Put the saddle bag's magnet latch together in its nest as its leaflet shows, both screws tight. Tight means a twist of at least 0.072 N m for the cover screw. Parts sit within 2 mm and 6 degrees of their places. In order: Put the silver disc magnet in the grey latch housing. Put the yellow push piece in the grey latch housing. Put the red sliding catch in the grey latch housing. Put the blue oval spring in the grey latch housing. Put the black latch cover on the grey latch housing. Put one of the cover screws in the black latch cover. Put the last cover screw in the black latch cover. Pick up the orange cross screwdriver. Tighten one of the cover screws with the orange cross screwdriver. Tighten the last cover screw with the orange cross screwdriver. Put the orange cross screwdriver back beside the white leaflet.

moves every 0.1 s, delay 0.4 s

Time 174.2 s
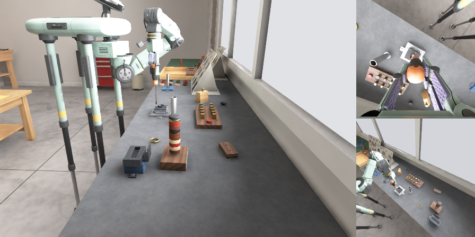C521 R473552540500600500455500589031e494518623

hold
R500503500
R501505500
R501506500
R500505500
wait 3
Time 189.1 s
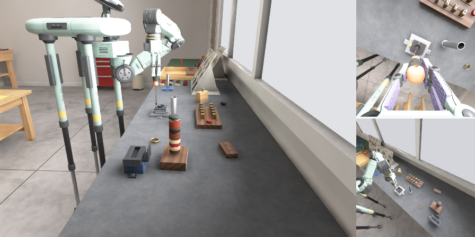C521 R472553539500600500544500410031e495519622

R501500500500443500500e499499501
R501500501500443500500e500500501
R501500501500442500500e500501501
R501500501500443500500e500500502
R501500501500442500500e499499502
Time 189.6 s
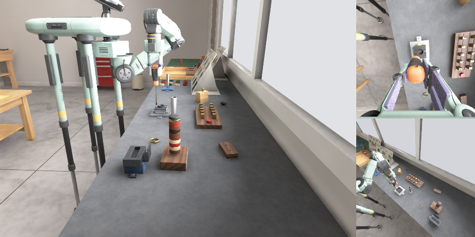C521 R472552539500600500600500493031e495519622

R501499502500443500500e498498503
R500500502500443500500e498498503
R500500501500443500500e501502501
R499500501500443500500e501502500
R499500501500447500500e501502501
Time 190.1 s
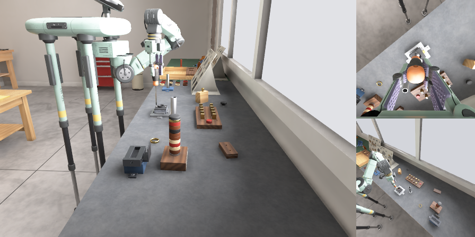C521 R473553540500600500555500584031e495519623

R499502501500466500500e503505499
R500504501500488500500e506509497
R500505500e505508498
R500504500e503504499
R500503500
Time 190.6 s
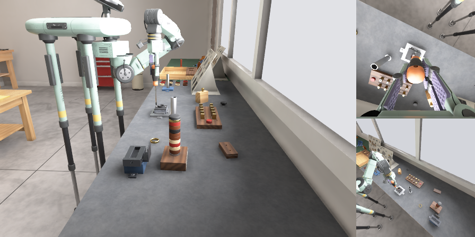C521 R473553540500600500459500591031e494519624

R500503500
hold
hold
R500503499500524501500
R501503499500548501500e516526485
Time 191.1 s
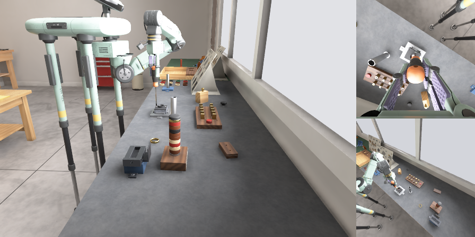C521 R473554541501600500455500589031e496522623

R501503498501558501500e512519488
R501503498500558500500e505508495
R500503498500560500500e502503499
R500503498500560500500e500500500
R500503498500558500500e500500500
R499503498500559500500e500500500
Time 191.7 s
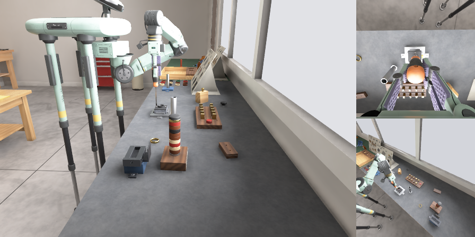C521 R473554540500600500517500598031e500528619

R499503499500558500500e500500500
R499503499500558500500e501502500
R499503499500560501500e502503499
R499503499500559501500e501502500
R498503500500559500500e501502501
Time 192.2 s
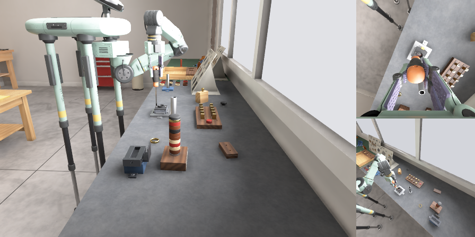C521 R473554539500600500595500532031e501528618

R498503500499558500500e500502502
R499503500500560501500e500501502
R499503500500558501500e500501502
R499503501500559501500e501502502
R499503501499558501500e502504502
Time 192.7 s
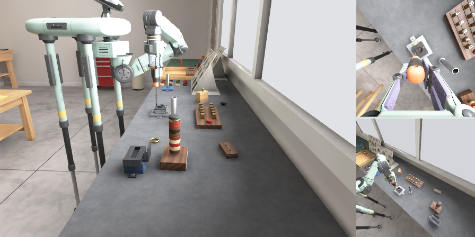C521 R472554539501600500573500431031e501528617

R500503501500559501500e502505501
R500503501500559501500e502505501
R500503501500558501500e500502504
R500502501500554501500e498498506
R500499501500533501500e497496505
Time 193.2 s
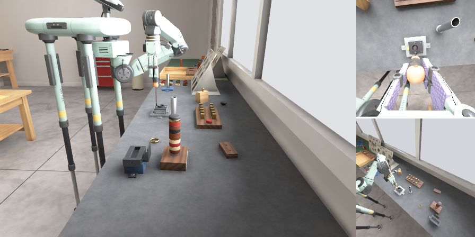C521 R471554540501600500475501403031e501528617

R500496500500506501500
R500495499500476501500
R499496499500454501500
R500498499500444500500e488481510
R500499498499444500500e495492504
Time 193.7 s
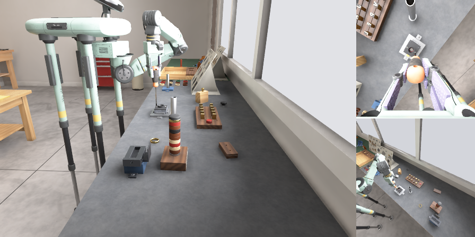C521 R472554540501600500413501451031e500527618

R501500498500443500500e498497501
R500500499500443500500e498497500
R500500499500443500500e498497500
R501500499500442499500e501501498
R502500499500444500500e502503498
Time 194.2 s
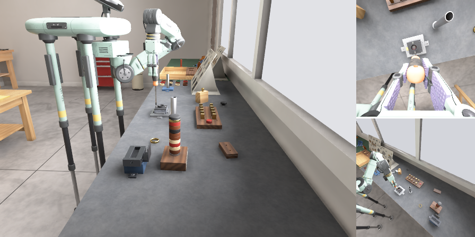C521 R472553540500600500482500402031e495520622

R502500499500444500500e500500500
R501500500500442500500e500500501
R501500500500442500500e500501500
R501500501500444500500e500501501
R501499501500443500500e500500501
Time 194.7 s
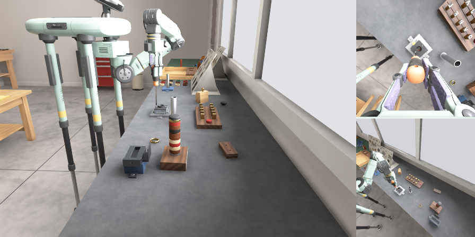C521 R472553539500600500576500435031e495519622

R501499501500443500500e499499502
R501500501500442500500e498498503
R501500501500444500500e498498503
R501500502500443500500e499499503
R500500502500444500500e501502501
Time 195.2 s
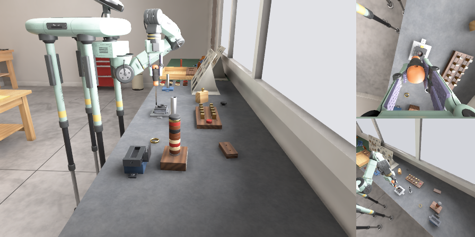C521 R473553539500600500593500536031e495519622

R500500501500443500500e502503500
R499500501500442500500e501501501
R499500501500446500500e498497503
R499502501500466500500
R500504500500489500500
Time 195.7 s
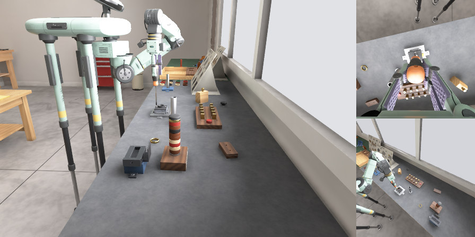C521 R473553540500600500516500599031e494519623

R500505500
R500504500500500500500
R500503500
R500503500
hold
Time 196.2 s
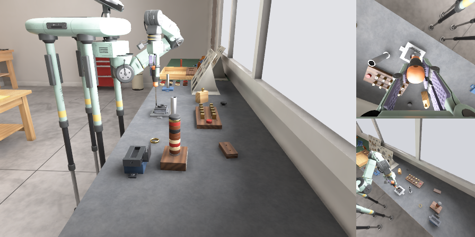C521 R473554540500600500455500589031e494518624

hold
R500503500500524501500
R501503499500547501500
R501503498500557501500e520530482
R501503498500559501500e511518489
R500503498500559500500e504507495
R500503498500559500500e502504498
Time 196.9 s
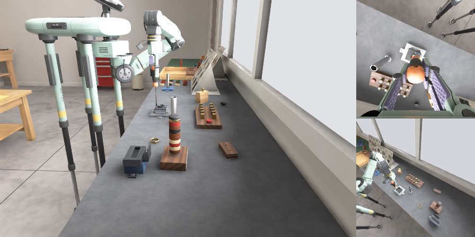C521 R473554540501600500476501597031e495520624

R500503498500559500500e501502499
R499503498500560500500e500500500
R499503499500558500500e500500501
R499503499500559500500e501501500
R499503499500560501500e501502500
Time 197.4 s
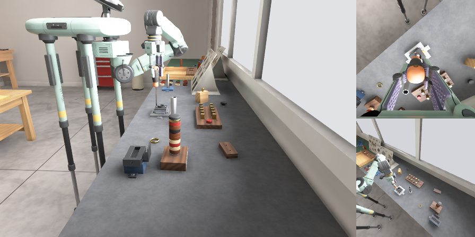C521 R473554540500600500573500568031e501528618

R499503499500558501500e501502500
R498503500499559501500e501503500
R498503500499558500500e502504501
R498503501499558501500e501503501
R499503500500559501500e500501502
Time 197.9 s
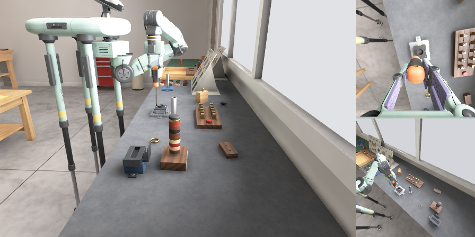C521 R472554539500600501595500468031e501528617

R499503501500558501500e500502502
R499503501500558501500e501503502
R500503501500559501500e502504502
R500503501500559501500e502505502
R500503501500560501500e502505502
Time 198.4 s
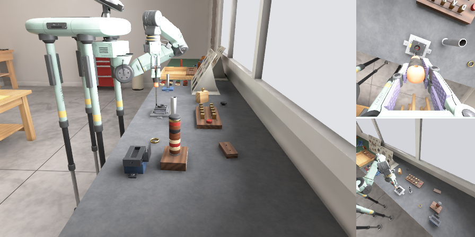C521 R472554539500600501518501402031e501528617

R500502501500554501500e501503503
R501499501500532501500
R500496500500504501500e497494504
R500495499500475501500
R499496499499454500500
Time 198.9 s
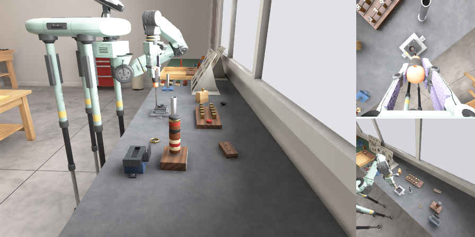C521 R471554540501600500422501437031e501528617

R499498499500445500500e486479512
R500499499500444500500e491488506
R501500498500444500500e496495502
R501500498500442500500e498497500
R501500499500442500500e501501499
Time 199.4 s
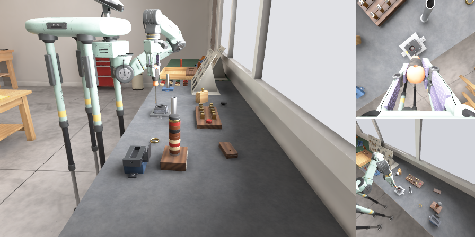C521 R471553540500600500444500417031e497522621

R501500499500444500500e502502498
R501500499500444500500e502502499
R501500499500443500500e501501499
R501500500500443500500e501501500
R501500500500442500500e500500500
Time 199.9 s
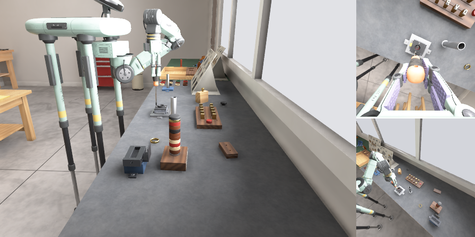C521 R472553539500600500544500410031e495519622

R501500501500442500500e499499501
R502500501500442500500e498498502
R501499501500443500500e498498502
R501499501500443500500e498499502
R501500501500442500500e499499502
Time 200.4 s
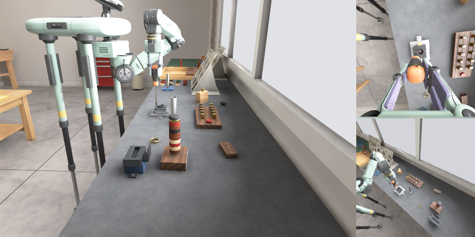C521 R472553539500600500600500493031e495519622

R501500502500443500500e500501501
R500500502500443500500e502503500
R499500502500444500500e502503500
R499500501500444500500e499499502
R499500501500446500500e499499501
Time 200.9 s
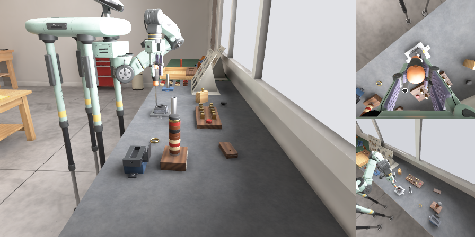C521 R473553540500600500554500584031e494519623

R500502501500467500500
R500504500
R500505500500498500500
R500504500
R500503500
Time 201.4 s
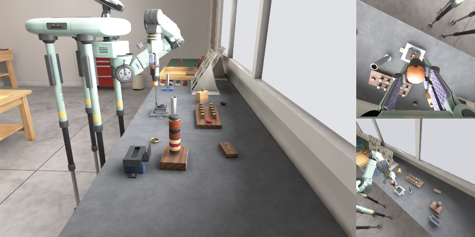C521 R473553540500600500459500591031e494519624

hold
hold
R500503499500524501500
R501503499500548501500
R501503498500557501500e518527484
R501503498500559500500e508513492
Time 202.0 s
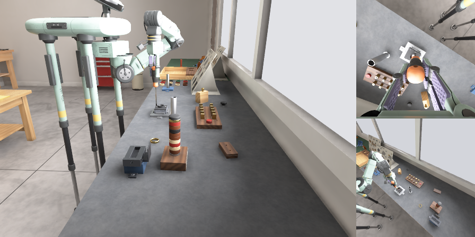C521 R473554541501600500455500589031e494519624

R500503498500559500500e503505497
R500503498500558500500e502504498
R500503498500558500500e502503498
R499503499500559500500e501502499
R499503499500559500500e500501500
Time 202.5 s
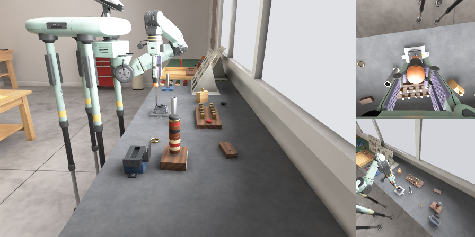C521 R473554540500600500529500596031e500528619

R499503499500560500500e500500501
R499503499500558501500e500500501
R498503499500559501500e500500501
R498503500500558500500e501502501
R498503500499559501500e501503500
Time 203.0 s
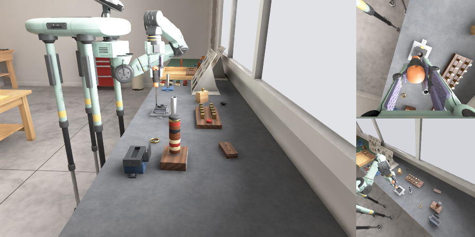C521 R473554539500600500598500520031e501528617

R499503501500559501500e502504501
R499503501500558501500e502504501
R499503501500559501500e501503501
R499503501500559501500e500502502
R500503501500559501500e500502503
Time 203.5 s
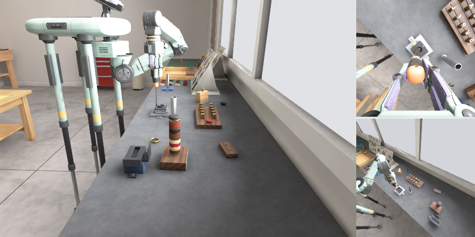C521 R472554539500600500565500424031e501528617

R500503501500558501500e501502503
R500503501500558501500e501503502
R501502501500555501500e503506500
R501499500500532501500
R500496500500504501500
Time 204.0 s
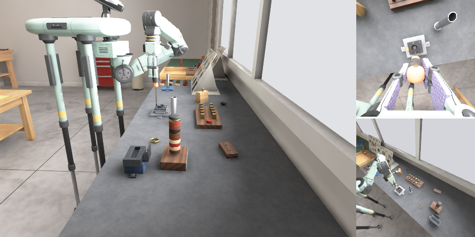C521 R471554540501600501464501407031e501528617

R499495499499476500500e489482510
R499496499499455500500e485476515
R500498499500445500500e483475514
R500499499500444500500e489484508
R500500499500444500500e496494503
